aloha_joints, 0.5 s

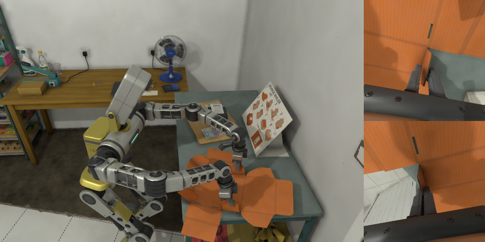R joints 102 17 -108 62 -86 70 -134, 621 -111 68, 30 -1 -96, 1 100 0, 2. L joints 96 11 -98 43 -84 86 -149, 619 130 69, 9 0 -100, 0 100 0, 17. Torso joints 273. Base. Camera 633 -968 1131, -22 78 -59, 96 28 0
[1.673, 0.198, -1.704, 0.746, -1.464, 1.493, -2.599, 0.15, 1.775, 0.292, -1.889, 1.087, -1.495, 1.226, -2.339, 0.02, 0.273, 0.000, 0.000, 0.000]

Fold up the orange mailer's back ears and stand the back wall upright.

[1.672, 0.151, -1.686, 0.641, -1.375, 1.703, -2.651, 0.15, 1.896, 0.490, -2.081, 1.769, -2.231, 1.019, -1.557, 0.00, 0.274, 0.000, 0.000, 0.000]
